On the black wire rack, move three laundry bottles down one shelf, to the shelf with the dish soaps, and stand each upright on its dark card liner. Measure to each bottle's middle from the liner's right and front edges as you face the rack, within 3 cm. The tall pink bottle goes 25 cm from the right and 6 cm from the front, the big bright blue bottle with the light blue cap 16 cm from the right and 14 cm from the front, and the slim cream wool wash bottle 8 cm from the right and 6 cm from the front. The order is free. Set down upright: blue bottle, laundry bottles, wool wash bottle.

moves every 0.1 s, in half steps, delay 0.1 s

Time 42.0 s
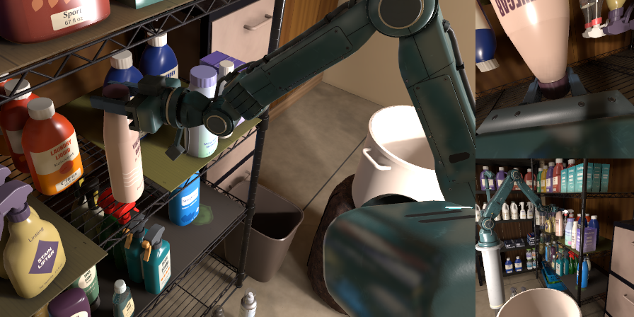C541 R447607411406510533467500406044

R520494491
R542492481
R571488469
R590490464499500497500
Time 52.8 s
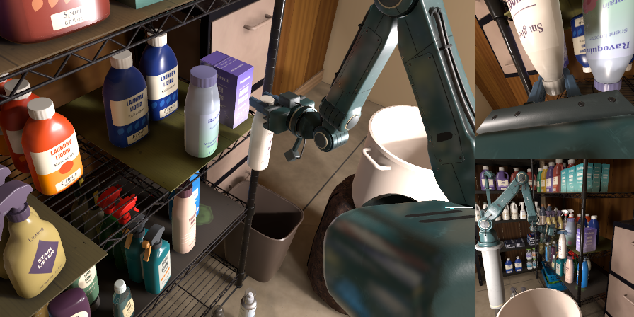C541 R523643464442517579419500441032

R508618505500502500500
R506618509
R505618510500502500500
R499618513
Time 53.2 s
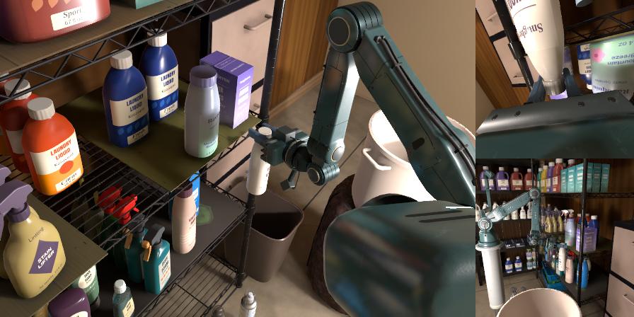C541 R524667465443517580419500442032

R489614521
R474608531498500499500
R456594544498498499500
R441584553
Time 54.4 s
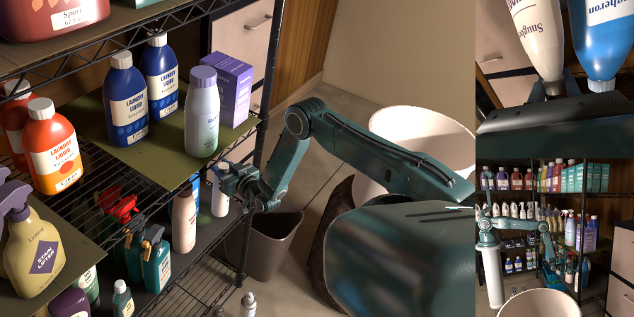C541 R500714489440517578421500439032

R500512500
R501506498
R501506498
hold
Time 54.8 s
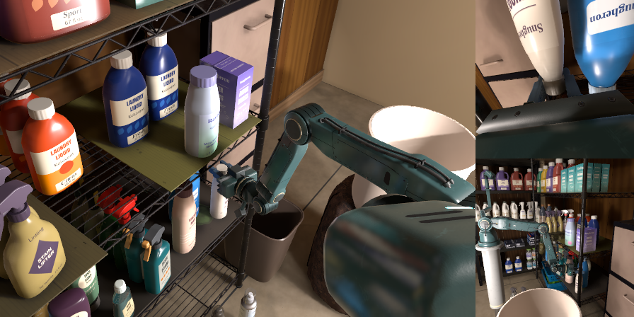C541 R500716489440517578421500439032

hold
R501506498500500500528
hold
hold
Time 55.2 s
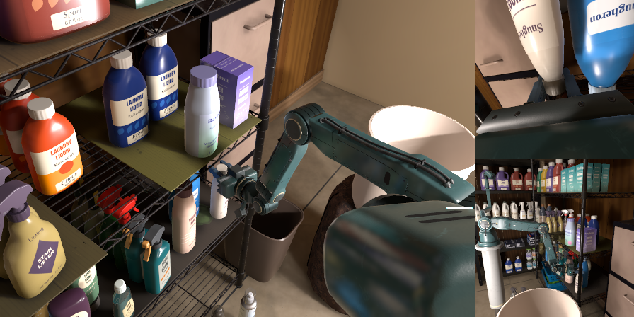C541 R500716489440517578421500439032

hold
hold
hold
R508498491
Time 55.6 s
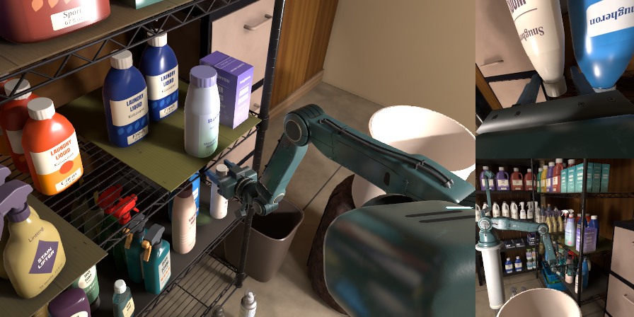C541 R500716489440517578421500439060

R520494475498500499500
R536488454
R549482436497500498500
R559478424497500498500
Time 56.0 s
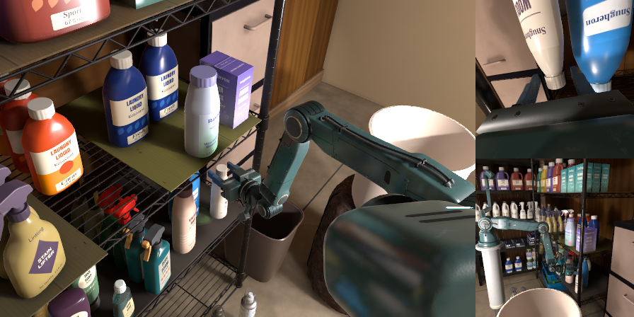C541 R505715483440519578421500439060

R564476420498500496500
R558478425498500496500
R546482441497500498500
R530488462
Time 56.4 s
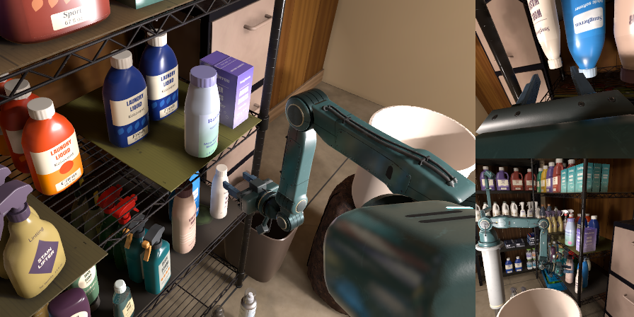C541 R516710468441522577421500439060

R513494482
R503498495
hold
hold
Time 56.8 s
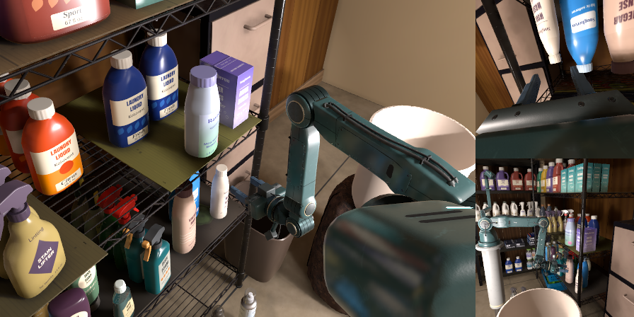C541 R519709464441522577421500439060

hold
hold
hold
hold
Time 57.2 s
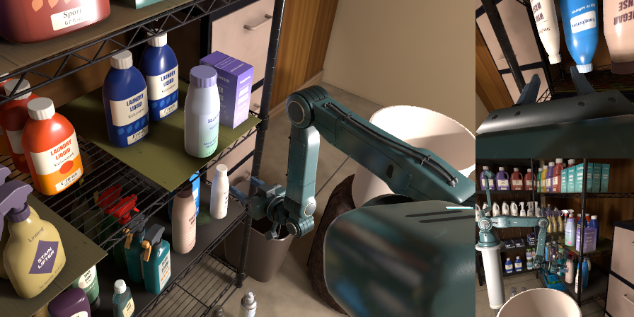C541 R519709464441522577421500439060

hold
hold
hold
hold
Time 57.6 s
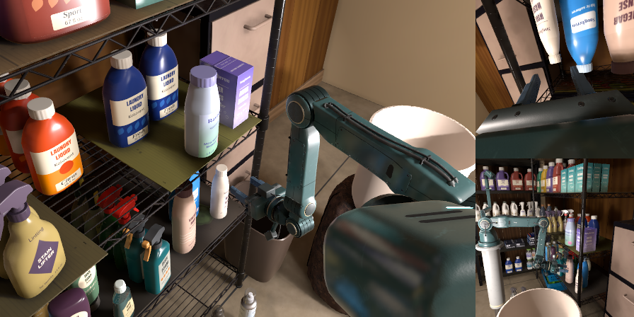C541 R519709464441522577421500439060

done
